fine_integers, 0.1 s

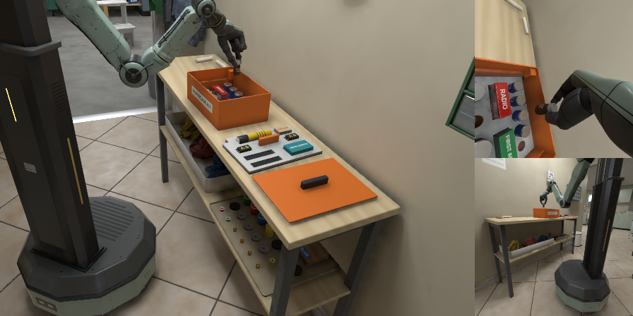R 428 -497 994, -2 -42 -91, 100 -9 1, 8, tips 20 37 149, 21 77 150, 8 53 76, -13 51 68. Base. Camera -908 -961 1471, 80 26 -55, 34 -94 6
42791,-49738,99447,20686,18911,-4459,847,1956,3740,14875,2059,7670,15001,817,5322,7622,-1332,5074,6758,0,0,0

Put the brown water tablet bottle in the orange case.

39952,-53586,97998,20640,18946,-4469,0,2077,4984,14560,2227,6450,14678,815,5325,7613,-1330,5077,6749,-21,0,2
